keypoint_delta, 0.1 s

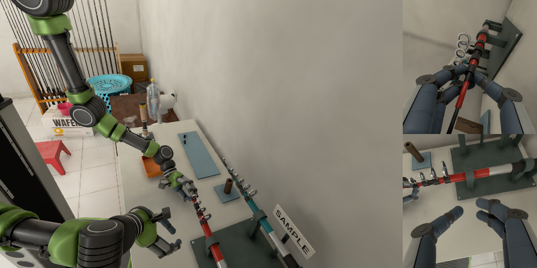R -30 570 265, 61 78 16, 28 -2 -96, 20, tips 0 -19 145, 12 18 146, -12 17 147. L 28 664 468, 65 -17 -74, -2 97 -24, 0, tips 0 11 145, 12 -13 146, -12 2 141. Base. Camera 747, 5 61 79, 100 -9 0

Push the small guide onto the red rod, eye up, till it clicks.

R500500500498500505500500496t500500500i500500500m500500500 L499498501500500501500501501t500501500i500498500m500499499
